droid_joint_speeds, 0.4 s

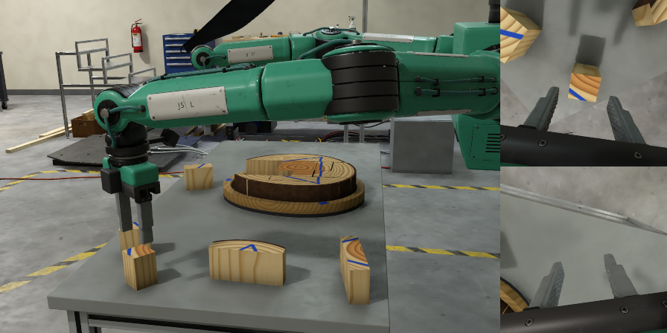R joints 96 9 -106 31 -74 86 -7, 825 -172 108, 1 -1 -100, 47 -88 1, 51. L joints 102 56 -111 63 101 -83 61, 680 552 91, 0 0 -100, -82 57 0, 62. Torso joints 569. Camera 243 1321 441, 28 -92 -27, -96 -28 -3

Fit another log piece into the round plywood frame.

[0.00, 0.00, 0.00, 0.01, 0.00, 0.00, 0.00, 0.53, -0.09, -0.01, -0.06, 0.00, 0.02, 0.14, 0.00, 0.44, -0.002]
